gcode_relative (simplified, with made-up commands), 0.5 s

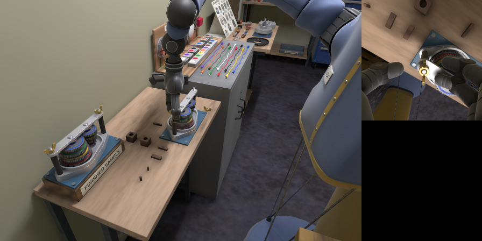R 638 -34 128, 0 5 -100, 29 -95 -5, 55, tips 0 -41 167, 15 41 169, -15 33 166. Base. Camera 468 725 656, 15 -80 -58, -98 -19 0

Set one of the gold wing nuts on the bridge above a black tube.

G91 G1 X3.8 Y-9.9 Z9.8 A-1.5 B0.0 C0.3 S66.7
M100 (thumb) 0.0 -0.9 1.1
M100 (middle) 0.0 8.4 0.6
